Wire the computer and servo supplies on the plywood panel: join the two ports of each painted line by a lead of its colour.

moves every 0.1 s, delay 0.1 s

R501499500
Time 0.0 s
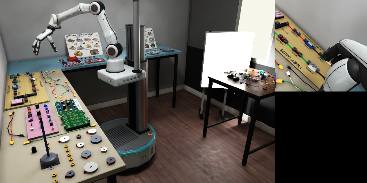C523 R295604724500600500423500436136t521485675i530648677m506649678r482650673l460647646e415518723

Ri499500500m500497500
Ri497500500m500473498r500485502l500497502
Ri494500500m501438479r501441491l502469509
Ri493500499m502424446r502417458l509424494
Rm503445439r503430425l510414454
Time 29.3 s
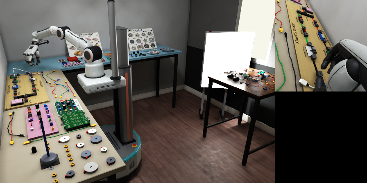C523 R255645746507600493476495403014t524542654i524592657m509561605r486557594l470555584e339568727

R502522501501503496500
R501511499501501499500
hold
hold
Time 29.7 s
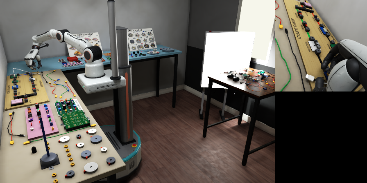C523 R255651746511599494474497404014t524542654i524592657m509561605r486557594l470555584e338572728

hold
R504507499
R507516498500499501500
R507522498
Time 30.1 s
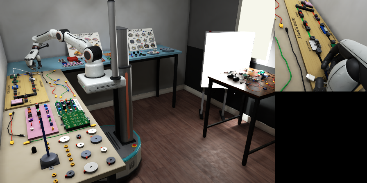C523 R257656746510599494474497403014t524542654i524592657m509561605r486557594l470555584e338571728

R505522499500499501500
R504518500
R502512500
R501505500
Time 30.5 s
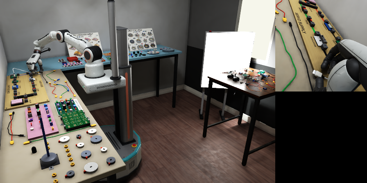C523 R258663746510599494475497403014t524542654i524592657m509561605r486557594l470555584e338573728

hold
R501499499
hold
Rt500502501i500497500
Rt500504500i501495500
Rt500504500
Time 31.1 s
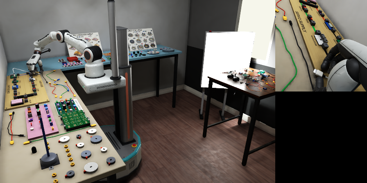C523 R258664746510599494475497403009t524544654i525589657m509561605r486557594l470555584e338573728

Rt500503500i501495500
Rt500502500i500495500
Rt500502500i500495500
Rt500503500i500495500
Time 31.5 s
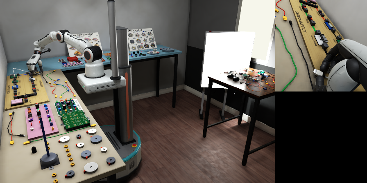C523 R258664746510599494475497403004t525547654i525583657m509561605r486557594l470555584e338573728

Rt500503500i501495500
Rt500504500i501495500
Rt500500499i500498498
Rt500503498i500497497m500500497r500501497l500500498
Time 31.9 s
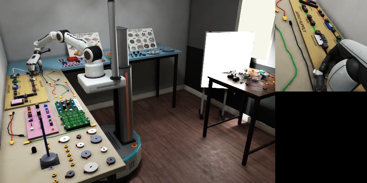C523 R258663746510599494475497403001t524549655i526581658m509561605r486557594l470555584e338573728

Rt501505497i501494496m500499495r500500496l501500496
Rt501506497r500500496
R501496500t501507498i501494498m500500495r500500496l501501496
R501492500m500500495r500500496l501501496
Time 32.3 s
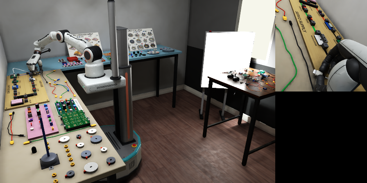C523 R258663746510599494475497403000t525549654i526580657m509561599r486557588l470556579e338573728

R501488499r499500496
R501486499m500500496r499501496l500501497
R501490499m500500496r500501496l500501497
R501496500
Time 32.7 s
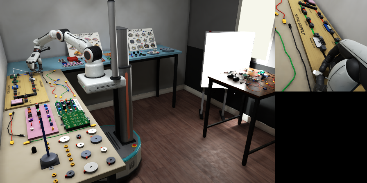C523 R258659746509599495475497403000t525549655i526580657m509561594r486558584l470557576e338570728

Rm500501496r500501497l500501497
hold
B500499500
Rm500502498r499502499l500501499 B500491500
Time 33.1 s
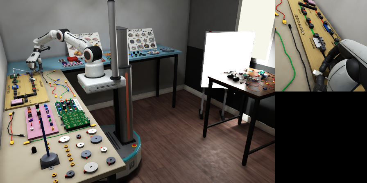C523 R258658746510599494475497403001t525549655i526580657m509562590r486558581l469558573e338571728

B500476500
B500461500
Rr500502499 B500451500
B501448500
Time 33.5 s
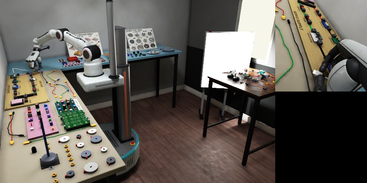C523 R251658759509599495475497403002t525549655i526580657m509564589r486560580l469559572e331571741

B501454500
B500467501
B500483501
hold
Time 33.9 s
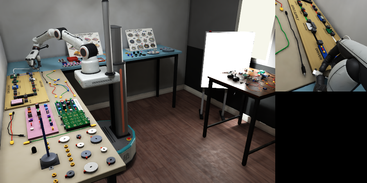C523 R243659773510599494475496403002t525549655i526580657m509564589r486561579l469559572e324570755

hold
hold
hold
hold
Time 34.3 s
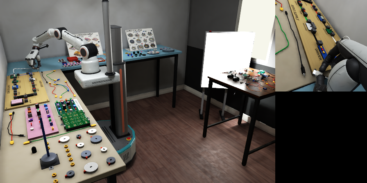C523 R243659772510599494475497403002t525549655i526580657m509564589r486561579l469559572e324571754

hold
hold
R507495492500497500500
R512492485500493501500
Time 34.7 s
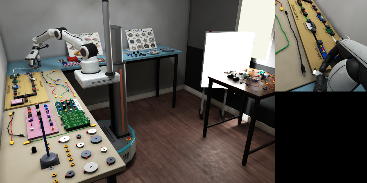C523 R245658770510599494479497402002t525549655i526580657m509564589r486561579l469559572e324569754

R514488482500488502500
R515488483500485503500
R515493484499485505500
R514499487497486507500
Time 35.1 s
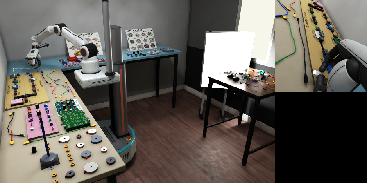C523 R251654764504600496500496400002t525549655i526580657m509564589r486561579l469559572e326559749

R512503489497486507500
R511504490498485507500
R511505489499485507500
R511505488500486507500
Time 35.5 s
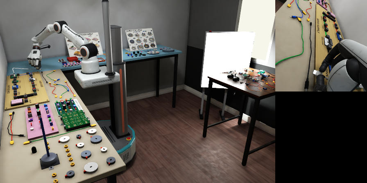C523 R254657759493600493523495403002t525549655i526580657m509564589r486561579l469559572e328555747

R513505487500485507500
R514504486500485507500
R514507486499487506500
R512511487498489504500
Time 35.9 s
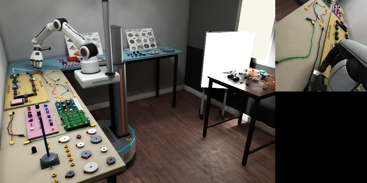C523 R260660753485598490543498410002t525549655i526580657m509564589r486561579l469559572e330549743

R507514493498493502500
R503513497500496500500t501505498i501495498
R500510499503498495500t500502499i500498499
R497507498506499489500t500499500i500501500
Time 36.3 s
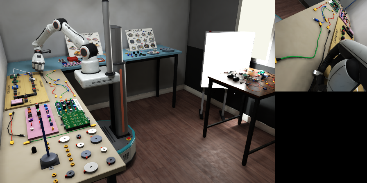C523 R261665752490599491548497412002t525549654i526581657m509564589r486561579l469559572e328552743

R496505497507500486500t500498500i500501500
R497505497508500486500t500498500i500502500
R499502499508499486500t500499500
R500500499508499487500t500499500
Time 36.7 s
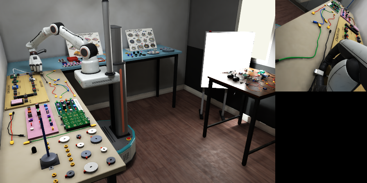C523 R260667752510599503548497413005t525547654i526583657m509564589r486561579l469559572e321561740

R500501499505499492500
hold
hold
hold
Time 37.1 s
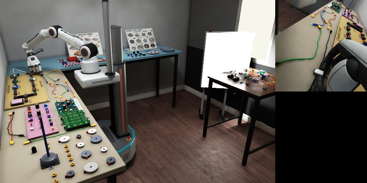C523 R261667752514599506549498413005t526547654i526583657m509564589r486561579l469559572e318564739

Rt498505501i500496500m500498517r500496514l501496512
Rt499506501i501495500
Rt499502499i500498499
Rt500510495i502491495m500501501r500500501l501500501
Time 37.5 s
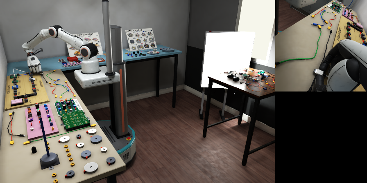C523 R260667753514599506549498413002t526548655i526582657m509562605r486557593l470555584e319564739

Rt501516492i503485491m500500495r500500496l501501496
Rt501520491i503482490
R501499498m500500495r500500496l501501496
R501496498m500500496r500500496l501501497
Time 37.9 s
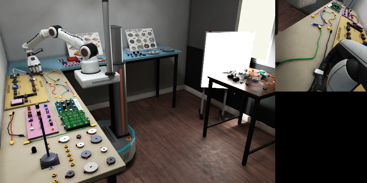C523 R261667753515599506549498413000t526550654i526580656m509562599r486557588l470556579e319564739

R501493497500500500500m500500496r500501496l501501497
R501490498m500500496r500501496l500501497
R501490499t502515493i503485492m500500496r500501496l500501497
R501494500t501511496i502490495m500500496r499501496l500501497
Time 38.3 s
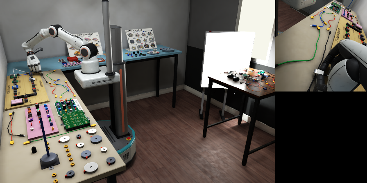C523 R260663752514599506549498413000t524550654i526581656m509562593r486558583l470558575e319562739

Rt501508497i501492497m500500496r499501496l500501497
Rm500501496
Ri502491496r500502498l500501498
R501495498m500502498l500501499
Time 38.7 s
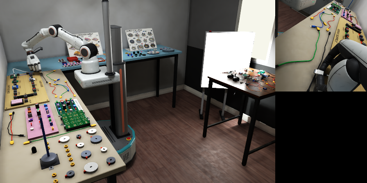C523 R260663752515599506549498413001t524550655i526581657m509563589r486559580l469559572e319563739

R499486496500500501500
R497476493498500504500
R495469489495500508500
R492468485493500512500t501510496i501490495m500500501r499501500
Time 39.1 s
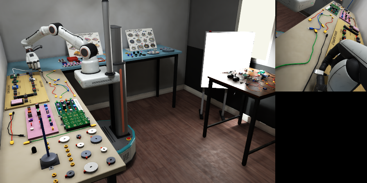C523 R258654749508600503549498413002t524550655i526581657m509564588r486560579l469560572e322556737

R490473482491500514500t502512495i502488493
R488479480490499514500t502514494i502486492
R487484478490499515500t502515493i503485491
R486486476490500516500t503517492i504483491
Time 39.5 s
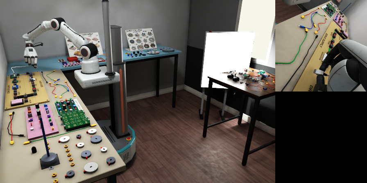C523 R252645739487598489550497414001t524550654i526581657m509564589r485561580l469560572e329546735

R487488476490500515500t503518491i504483490
R486489477490500515500
R485491476490500516500i498483490
R485492476490500516500
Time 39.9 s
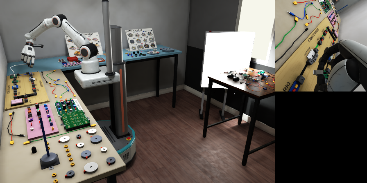C523 R244640728465590475551496414000t523551654i530580657m509564589r485561580l469560572e333541734

R485493475490500516500
R484494475490500516500
R484496474490500516500
R484499474491500516500
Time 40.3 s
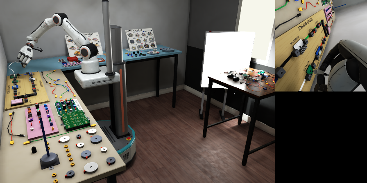C523 R235637715443573461552496415000t523551654i526581657m509564589r485561580l469560572e334539732

R483502474491500517500
R482505474491501517500
R482510475491501517500
R485517478492501515500
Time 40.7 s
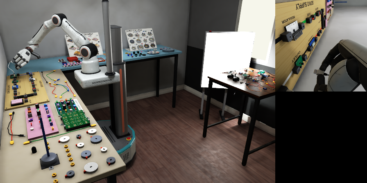C523 R226638704429554454552497415000t523551654i526581657m509564589r485561580l469560572e332541731

R491524484494500511500
R496527491496500508500
R499524497497500505500
R501517499t504517493
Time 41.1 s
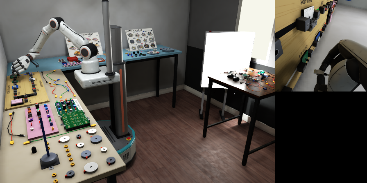C523 R223649700423541451553498415000t523551654i526581657m509564589r485561580l469560572e325549732

R502508500t504515494i503485491r500501499
Rt503511496i502489494m500500499
Rt503508497i502492495
hold
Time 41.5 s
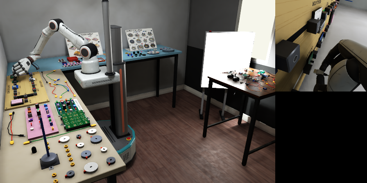C523 R223651700423541451553497415001t525550654i526581657m509564588r485561579l469560572e325550733

hold
Rt501508497i501491496
hold
R501500500500500502500
